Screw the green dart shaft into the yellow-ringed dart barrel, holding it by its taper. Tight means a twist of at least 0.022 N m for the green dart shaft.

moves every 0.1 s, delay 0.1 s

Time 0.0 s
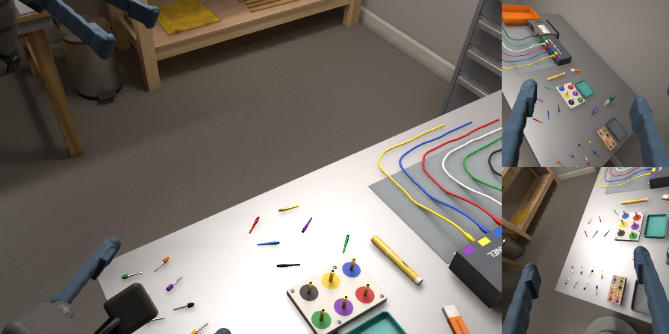C545 R478608314529557576579531447124e465636213 L461587401585542469476478405124e375629457

hold
L504506500502501501500
L511514499506503501500
L521526498511505503500
L530536497516508504500
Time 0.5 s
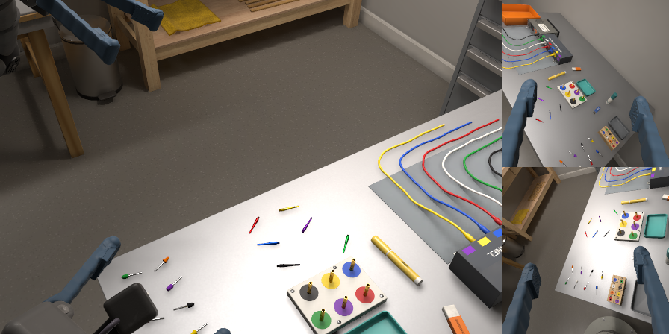C545 R478608314529557576579531447124e465636213 L463591401584545469474483405124e375628458

L536543497519510505500
L539546497521511505500e510486504
L540546498521511505500e518488502
L541546497521511505500e527491499
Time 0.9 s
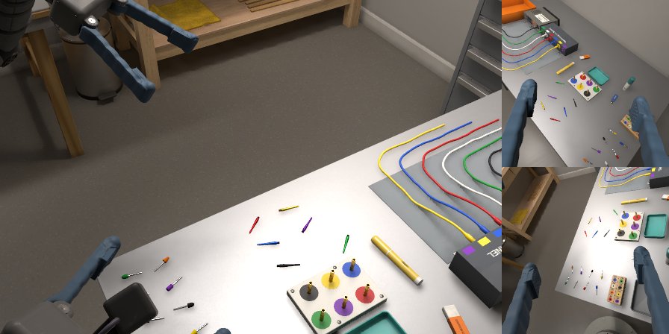C545 R478608314529558576578531446124e465636213 L475604400577556471464501407124e377623459

L541545498521511505500e533494497
L541544498521512505500
L541543498521512506500
L541542498521512506500
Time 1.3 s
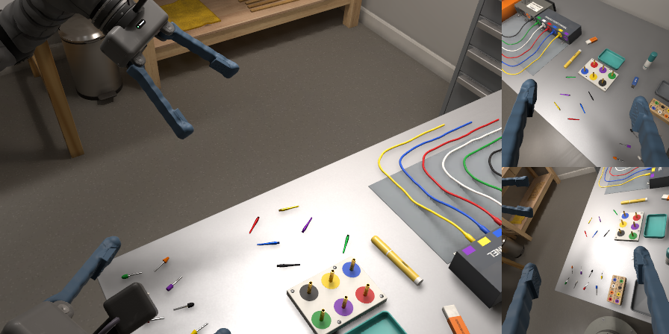C545 R478608314529558576578531446124e465636213 L488619399570567475451519415124e388622458

L541541498521512506500
L541540498521513506500
L541538499521513507500
L540538499520513507460
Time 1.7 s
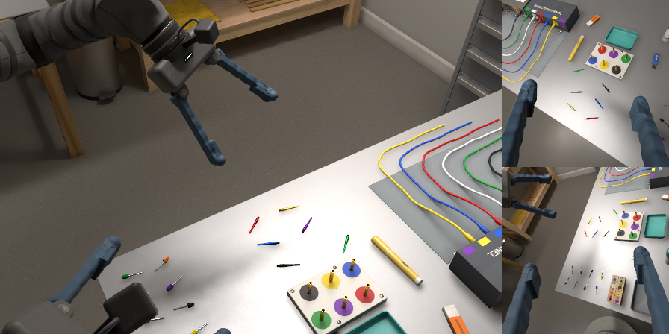C545 R478608314529558576578531446124e465636213 L502632399562577482438533429124e402621454

L540537499520513507460
L539537499519514507460
L538536500519514507460
L537535500519514508460
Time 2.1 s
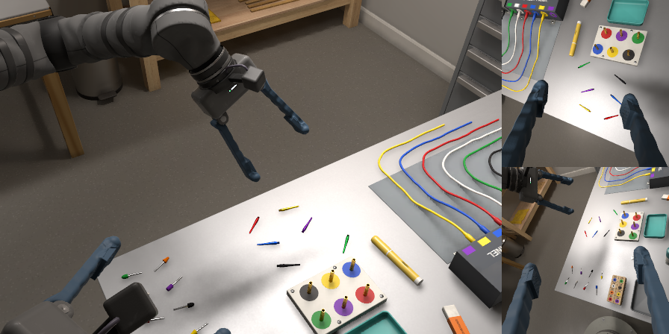C545 R478608314529558576578531446124e465636213 L516645398552585492424541450084e415619447

L536534500519515508460
L535534500518515508460e537486476
L534534501518515508464e535485475
L533533501518515508500e535482474
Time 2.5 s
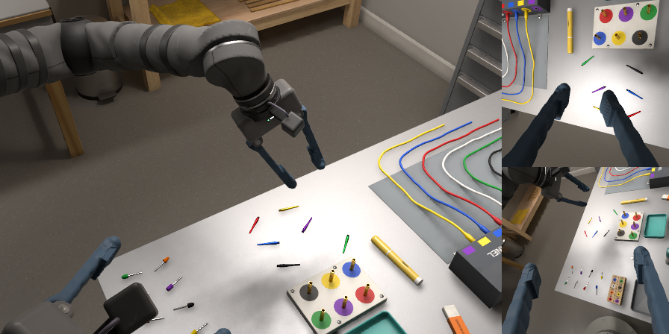C545 R478608314529558576578531446124e465636213 L526655398544590500415542469026e427615440

L532533501517515508500e534483471
L531532502517516508500
L529532502517516508500
L527532501517516508500e531490464
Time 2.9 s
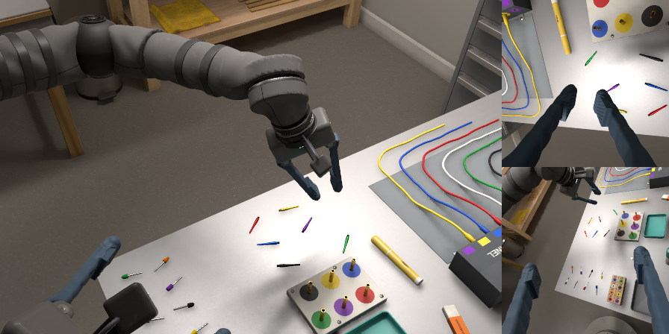C545 R478608314529558576578531446124e465636213 L537667399535593512407536495024e438611430

L525532501516516509500e530491462
L523531502516516509500
L521532502516517509500
L519532502516517509500
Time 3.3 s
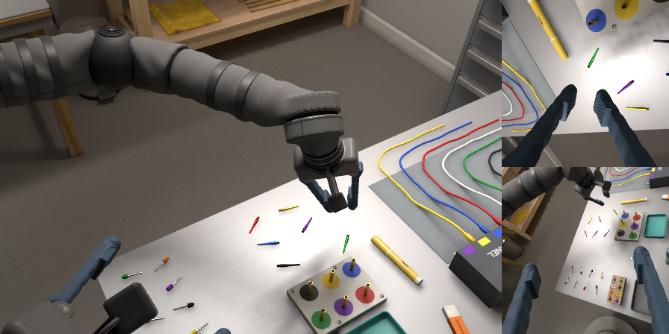C545 R478608314529558576578531446124e465636213 L543676399529593521405527515024e447609417

L516533501516517509500
L513533501515517509500
L510531501514516509500
L507527501513514508500
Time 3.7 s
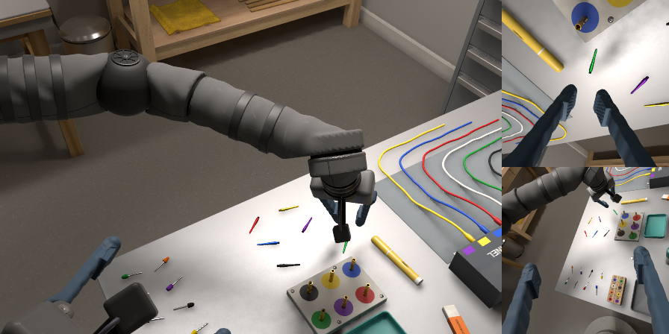C545 R478608314529558576578531446124e465636213 L548687400524592531408512536024e453612402

L504522501511512506500
L502518500509510505500
L501512500506507503500e503503486
hold
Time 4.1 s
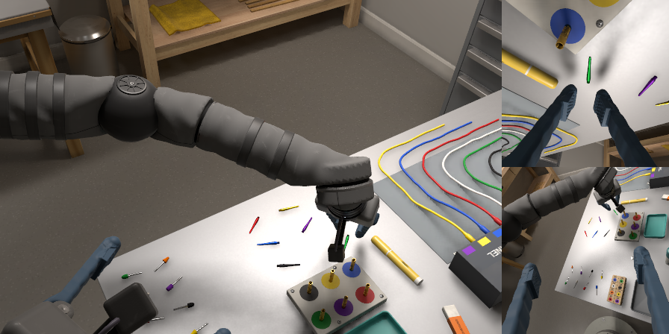C545 R478608314529557576578531446124e465636213 L549693400523589539412502548024e455615394

L500502500
hold
hold
hold
L500504500500499500484
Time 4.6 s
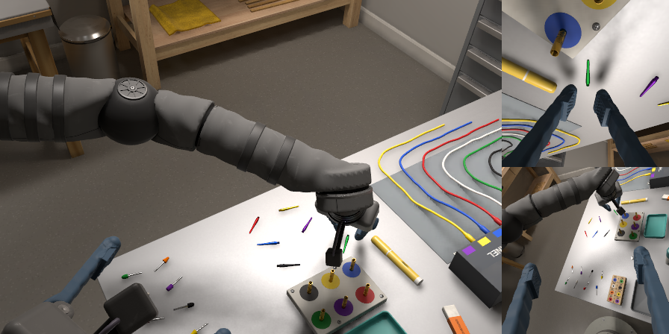C545 R478608314529557576579531447124e465636212 L549693400523589539413501549024e455614393

L501508501
L500511500
L500510501500499500500
L500508500
